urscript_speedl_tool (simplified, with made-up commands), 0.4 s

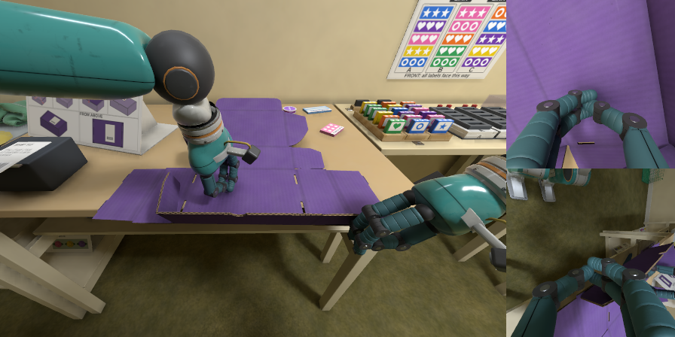R 164 258 150, -67 74 2, -74 -67 2, 0, tips 0 -4 144, 12 4 146, -12 4 146. L -59 267 281, 9 97 23, -37 25 -89, 0, tips 0 -1 140, 12 0 143, -12 -1 143. Base. Head 0 38. Camera 1043, 0 62 79, 100 0 0

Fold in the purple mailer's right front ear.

right: speedl(in_tool([-0.124, 0.068, -0.020, -0.01, 0.01, 0.00]), a=5)
right: rq_move(255)
right: set_thumb([0.000, 0.000, 0.000])
right: set_index([0.000, 0.000, 0.000])
right: set_middle([0.000, 0.000, 0.000])
left: speedl(in_tool([-0.001, 0.002, 0.003, 0.00, 0.00, 0.00]), a=5)
left: rq_move(255)
left: set_thumb([0.000, 0.039, 0.028])
left: set_index([0.000, -0.032, 0.020])
left: set_middle([0.000, -0.033, 0.019])
set_base([0.000, 0.000, 0.000])
set_head([0.00, 0.00])
